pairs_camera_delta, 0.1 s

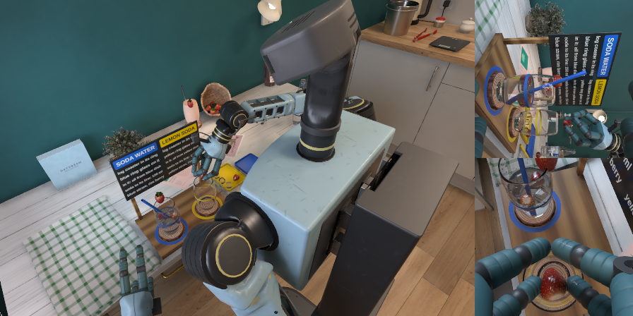R -121 47 919, -51 79 34, -44 -58 69, 0, tips 18 -10 128, 19 6 127, -19 18 130, -19 -17 130. L -246 274 703, -28 -56 77, -1 -81 -59, 112, tips 19 66 131, 19 -66 131, -19 -66 131, -19 66 131. Base. Camera 823, -4 -76 -65

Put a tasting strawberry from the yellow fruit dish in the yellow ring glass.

R: position x=-4 y=+12 z=+6 rotation rx=-0.1 ry=-0.2 rz=+0.2 thumb thumb_x=+0 thumb_y=+0 thumb_z=+0 index index_x=+0 index_y=-1 index_z=-1 middle middle_x=+0 middle_y=-11 middle_z=-4 ring ring_x=+0 ring_y=+12 ring_z=-4 | L: position x=+0 y=+0 z=+0 rotation rx=+0.0 ry=+0.0 rz=+0.1 | base forward=+0 left=+0 turn_left=+0.0
